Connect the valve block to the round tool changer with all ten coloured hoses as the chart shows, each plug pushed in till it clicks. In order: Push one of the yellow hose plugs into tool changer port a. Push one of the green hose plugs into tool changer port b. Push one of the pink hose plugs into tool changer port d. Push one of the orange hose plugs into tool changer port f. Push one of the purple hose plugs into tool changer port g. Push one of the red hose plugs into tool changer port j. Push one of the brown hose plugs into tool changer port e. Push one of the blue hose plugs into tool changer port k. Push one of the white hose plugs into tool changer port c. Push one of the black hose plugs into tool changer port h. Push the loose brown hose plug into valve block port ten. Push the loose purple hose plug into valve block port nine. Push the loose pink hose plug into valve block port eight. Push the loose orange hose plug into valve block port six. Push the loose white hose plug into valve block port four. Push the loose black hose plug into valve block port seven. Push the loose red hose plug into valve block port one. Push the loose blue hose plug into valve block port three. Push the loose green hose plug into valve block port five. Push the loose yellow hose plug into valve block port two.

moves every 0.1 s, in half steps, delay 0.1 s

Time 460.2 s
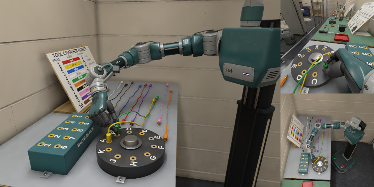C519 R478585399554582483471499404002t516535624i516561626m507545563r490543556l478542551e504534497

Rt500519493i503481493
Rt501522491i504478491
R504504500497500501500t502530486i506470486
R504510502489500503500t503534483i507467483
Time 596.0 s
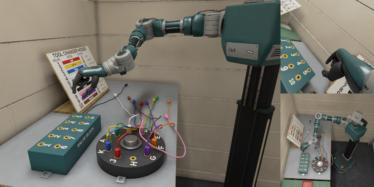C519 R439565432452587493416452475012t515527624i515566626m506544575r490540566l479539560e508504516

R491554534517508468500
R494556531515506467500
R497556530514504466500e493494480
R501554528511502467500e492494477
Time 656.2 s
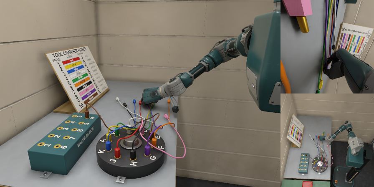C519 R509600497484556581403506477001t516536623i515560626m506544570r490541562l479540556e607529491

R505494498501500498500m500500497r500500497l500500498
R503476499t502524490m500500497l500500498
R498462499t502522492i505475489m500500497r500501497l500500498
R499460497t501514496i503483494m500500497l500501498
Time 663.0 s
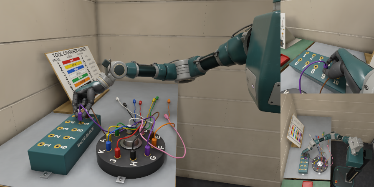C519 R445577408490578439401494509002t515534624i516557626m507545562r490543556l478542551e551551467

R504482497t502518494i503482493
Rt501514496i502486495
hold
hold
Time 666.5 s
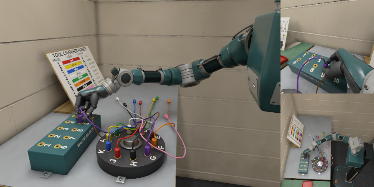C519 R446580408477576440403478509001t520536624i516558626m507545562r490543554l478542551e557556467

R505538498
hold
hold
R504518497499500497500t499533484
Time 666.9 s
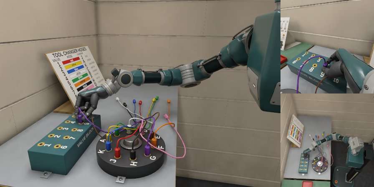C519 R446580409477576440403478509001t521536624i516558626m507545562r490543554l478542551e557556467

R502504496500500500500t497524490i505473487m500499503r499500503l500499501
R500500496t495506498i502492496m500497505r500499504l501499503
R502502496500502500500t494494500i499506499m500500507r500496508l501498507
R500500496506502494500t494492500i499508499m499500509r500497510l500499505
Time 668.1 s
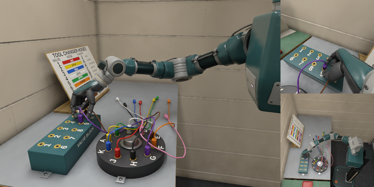C519 R446578409494589455401498510014t513525624i515566625m506544575r490540568l478539559e547549465

Ri500496500
Rt500504500i500496500r500500499
Rt500504500i500496500
Ri501495500
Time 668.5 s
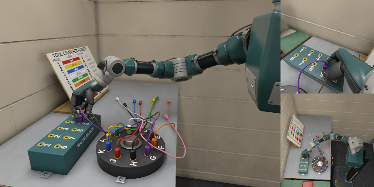C519 R446578408494589455401498510006t515531624i515561625m506544574r490540566l479539559e547548465

Ri500499500
Rt501512496i502487495m500500499r500500499l500500499
Rt503526490i505474488m500500497r500500497l500500497
Rt504534484i507467482
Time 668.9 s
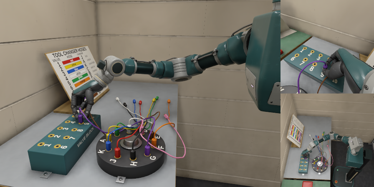C519 R446578408494589455400498510003t515533624i516558625m506544573r490540565l479539559e547548465

Rm500500497r500500497l501500497
Rm500500497r500500497
R502502496m500500497l501501498
R504506497m500500497r500500497l500500498
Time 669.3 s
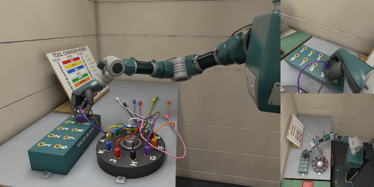C519 R446578408494589455400498510001t515534624i516558625m506544570r490540562l479540556e547548465

R504514497e502500501
R504522497501500498500i507467483m500500497r500501497l500500498
R504528500
R504534500m500500497l500501498
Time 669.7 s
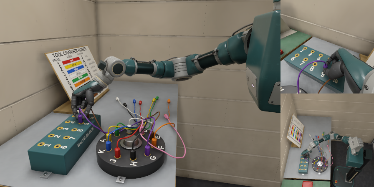C519 R446578408493589454400497510001t515535623i516558625m506544567r490540559l479540553e547548465

R505538498t504532485i507467482m500500497r499501499
R505540498
R505534498m500501498r499502499l500501499
hold
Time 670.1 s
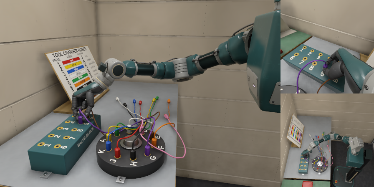C519 R446580408493589454401497510001t516535623i516558625m506544563r490541556l478541551e548549465

R506534497
hold
hold
R504518497501500498500t502529487i506470485m500499501r500500501l500500501
R501504498500502500500t501516494i503484493m500498504r500499502l500500503
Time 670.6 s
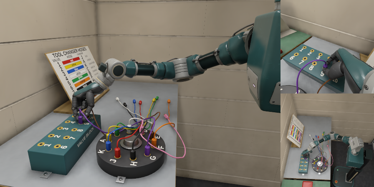C519 R446580408493589454401497510002t516535623i516558625m506545562r490543555l478542551e548549465

R501502498t499500500i500501499m500500506r500498506l501498507
R501498498t499498501i499504500m500499507r500498509l501498504
R502478508t499492501i498510501m500500504r500499509l500499502
R505452521t500492500i499510500m500500502r500500508l500500502
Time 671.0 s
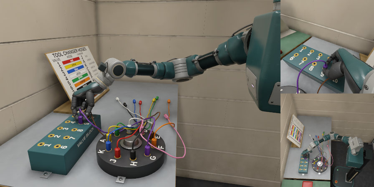C519 R446579408493589454401497510006t515532624i516561625m507544569r490540562l478540556e548548466

R508428532t500494500i499506500m500500502
R508414536t500499500i500501500m500500502r500500501
R505428528m500500502r500500499l500500501
R503454515m500500502e498470512
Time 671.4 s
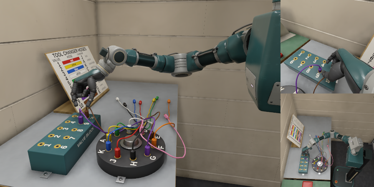C519 R447564416492589454401497511016t515525624i515569625m507544572r490540567l478540558e549541470

R503478504i500499500e499484506
Rm500500502l501500501
hold
Rl501499501
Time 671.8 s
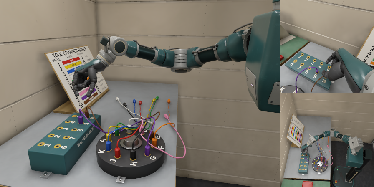C519 R447560417492589454401497510015t515526625i515568626m507543574r490540567l479540559e549539471

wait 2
R501496498
R501486498e500488500
R501472498e500472500
R502460496e500460500
R502452496e498456499
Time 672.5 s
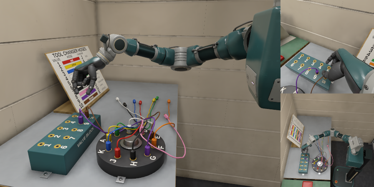C519 R447556417492589454401497510014t515526625i515568626m507543574r490540567l479539560e549536471

R502446496e498454499
R502448496e498454499
R502454496e500456500
R501460498e500460500
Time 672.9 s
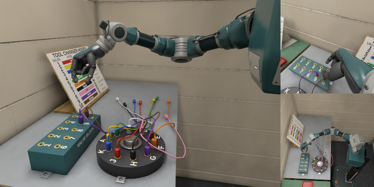C519 R447544417492589454401497510014t515526625i515568626m507543574r490540567l479539560e548524471

R501460498e500462500
R502460496e500462500
R502460496e500462500
R502464496e501464498
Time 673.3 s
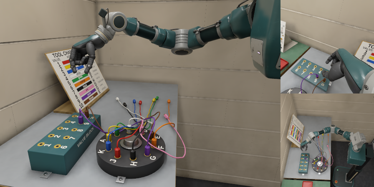C519 R447536417492588454401497510014t515526625i515568626m507543574r490540567l479539560e548517471

R501462498e501462498
R502458496e500458500
R502460496e500460500
R502470496e501466498
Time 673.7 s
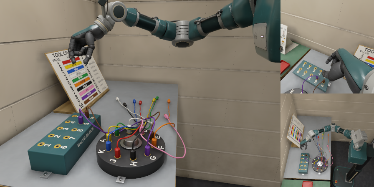C519 R447528417492589454401497510014t515526625i515568626m507543574r490540567l479539560e548508471

R502486496e501482498
hold
hold
hold
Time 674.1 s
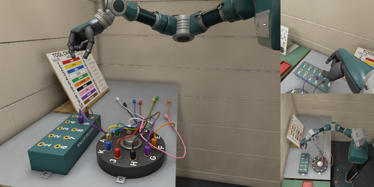C519 R447525417492589454401497510014t515526625i515568626m507543574r490540567l479539560e549504471

hold
R516502504511498501500t500499500i500501500
R533508511519496503500t500498500i500502500
R550518518526496503500
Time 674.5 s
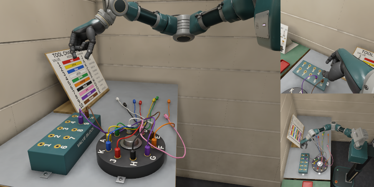C519 R449525418492591459401496509015t515526625i515568626m507543574r490540567l479539560e549504472

R561528522531496501500
R566532525535496503500
R569536524536496501500
R572538523536496501500
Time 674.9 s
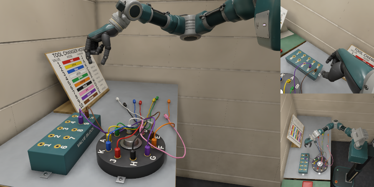C519 R464533426491598484400491505017t515524625i515570626m507544574r490540567l479539560e560503479

R572540523536496501500
R573542524537496499500
R573544524535496499500
R573546524535496499500
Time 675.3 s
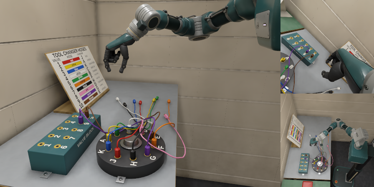C519 R479542433490599511400490500017t515524625i515570626m507544574r490540567l479539560e570504484

R575548525535496499500e545502513
R576552523535496499500e543500512
R574554522536496497500
R574558522536496497500
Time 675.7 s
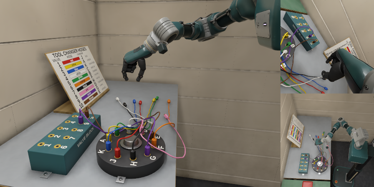C519 R494552439490594533400491495017t515524625i515570626m507544574r490540567l479539560e578504486

R574562522536496497500
R574568522536496497500
R573570521536496497500
R569572519536496497500
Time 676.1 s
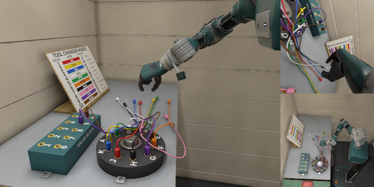C519 R511567446491580559401496490017t515524625i515570626m507544574r490540567l479539560e588510485

R568574521535498494500e521526491
R565576519533498493500e515526490
R559572516531496497500
R549558511524496497500
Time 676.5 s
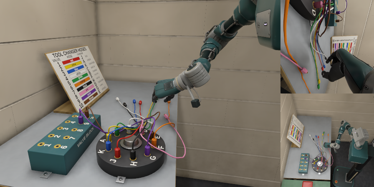C519 R524581451492565575401502488017t515524625i515570626m507544574r490540567l479539560e591515483

R536542508518498496500
R519522503
R505506498503500499500
hold
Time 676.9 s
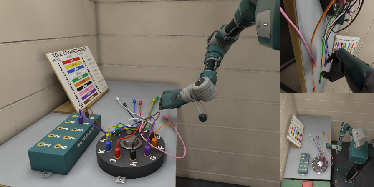C519 R530589453492557582401505487017t515524625i515570626m507544574r490540567l479539560e593520481

R501498498
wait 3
R501472498t500504499i500497499r500500499
R501442498t501509498i501492498m500500498r500500498l500500499
R499416497t500503500i500497500m499500500r500500499l500501500e506462522
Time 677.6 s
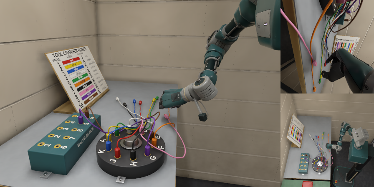C519 R530585453492557582401505487014t515526624i515568625m507544574r490540566l479539560e594518482

R499400497t501507499i501493499m500500498r500500498l500500499e505456523
R499392497t501512497i502488497m500500497r500500497l500500497e509454521
R502396496t499496501i499503501m500500501r500500501l500500501e511458517
R502416496t499492502e507468513
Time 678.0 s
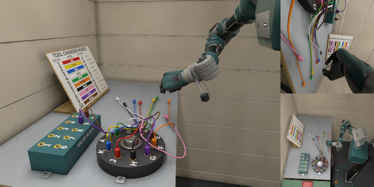C519 R530566453492557582401505487002t516535623i517559624m506544572r490540564l479539558e595510486

R499448497t499490502l500500502
R499478497
hold
hold
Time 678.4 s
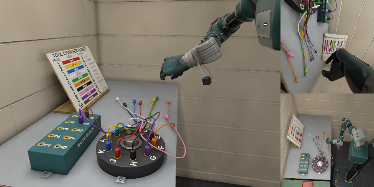C519 R530554453492557582401505487013t515527624i515566626m506544574r490540566l478539560e595506488

hold
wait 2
R490504522509500500500t500498500i500503500
R478506549517502502500
R472508573523504503500
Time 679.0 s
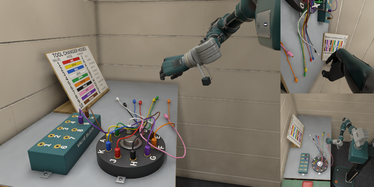C519 R529554455492555583401506487014t515526624i515567626m506544574r490540566l478539560e596506488

R469510590528506504500
R472510601529506505500
R477516597528504504500
R488540573519498499500e508492502
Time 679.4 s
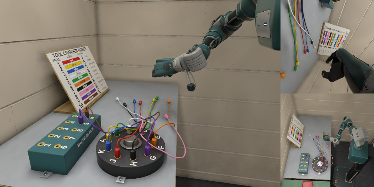C519 R522556478496535594400505493017t515525624i515569626m506544574r490540566l478539560e599502489

R496566537508494498500e496506498
R506576485496492500500
R516576441485492499500
R523568415477492497500
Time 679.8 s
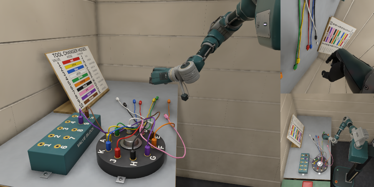C519 R521570482492532594401507489017t515524624i515569626m506544574r490540566l478539560e597507487

R526560410476492498500
R530554412476494498500
R531546414477494497500e492530486
R528534428481496497500e492522489
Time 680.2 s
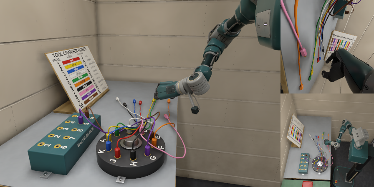C519 R526583465488547588402506484017t515524624i515569626m506544574r490540566l478539560e596514485

R519524449486498497500
R513512473492498498500
hold
hold
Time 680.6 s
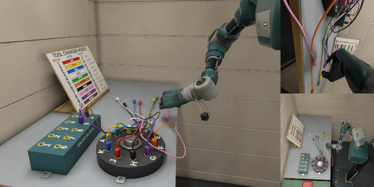C519 R530589453487556582402506480017t515524624i515569626m506544574r490540566l478539560e595518482

hold
hold
R500514496
R499528493
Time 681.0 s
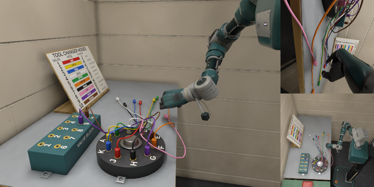C519 R530590453487556582402506480017t515524624i515569626m506544574r490540566l478539560e595518482

R501536494
R502540496
R502538496
R502532496
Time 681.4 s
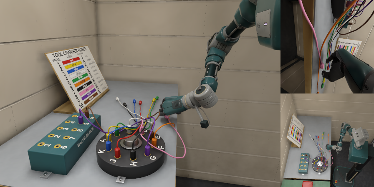C519 R530598453487556582402506480017t515524624i515569626m506544574r490540566l478539560e593523479

R502518496
R502506496
R503504499498500499500
hold
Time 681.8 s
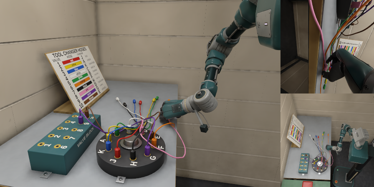C519 R530600453487556582402506480017t515524624i514569625m506544574r490540566l478539560e593524478

hold
Rt500503500i501497500
Rt500505500i501494500
Rt500505500
Rt500505500i501493500
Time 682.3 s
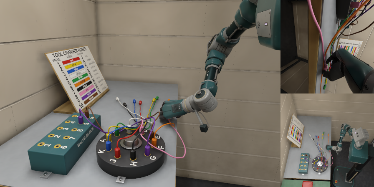C519 R530600453486556581402505480012t515529624i515567626m506543574r490540566l478539560e593524479

Rt500504500i501492499
Rt500504500i501491499
Rt500504500i501490499
Rt500504500
